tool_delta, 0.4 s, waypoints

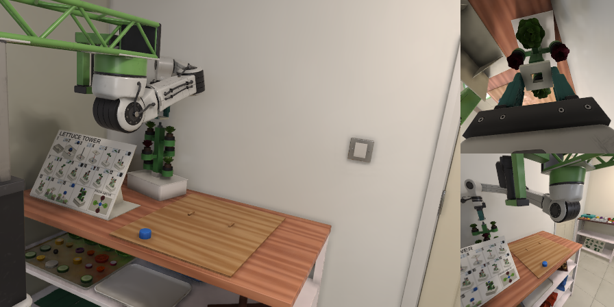R -296 212 1626, 0 100 0, 63 0 78, 51. Base. Camera 570, 2 21 98, 100 -10 0

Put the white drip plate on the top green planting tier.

R499500503500500500496 B500500500
